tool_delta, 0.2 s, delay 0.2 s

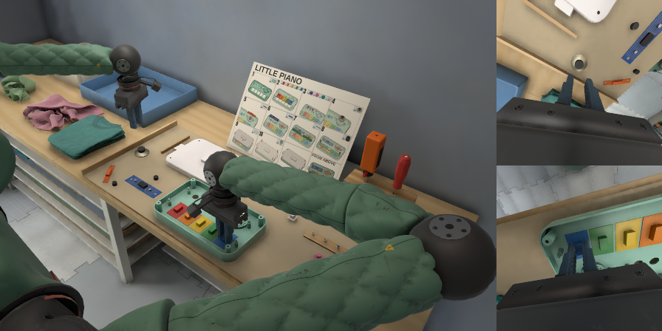R -50 766 742, 0 100 0, -78 0 63, 13. L -350 674 1144, 0 100 0, -35 0 -94, 22. Camera 802, 1 59 81, 100 -1 0

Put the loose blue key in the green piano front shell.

R500500500500500500515 L500500500
